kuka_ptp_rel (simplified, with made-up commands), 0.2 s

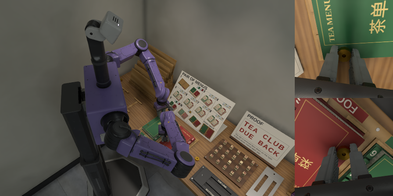R joints 70 35 77 115 38 90 163, 357 -70 51, 0 0 -100, -97 25 0, 24. L joints 89 40 58 115 -86 -72 -157, 388 132 50, 0 0 -100, -97 -23 0, 23. Torso joints 832. Base. Camera 67 -757 1177, 17 68 -72, 97 -24 0

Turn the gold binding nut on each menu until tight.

R: PTP_REL {A1 0.03, A2 -0.07, A3 -0.01, A4 -0.05, A5 0.09, A6 0.04, A7 -0.09}
R: GRIP(37.9)
L: PTP_REL {A1 0.05, A2 0.10, A3 -0.06, A4 0.12, A5 -0.17, A6 0.00, A7 -0.06}
L: GRIP(38.3)
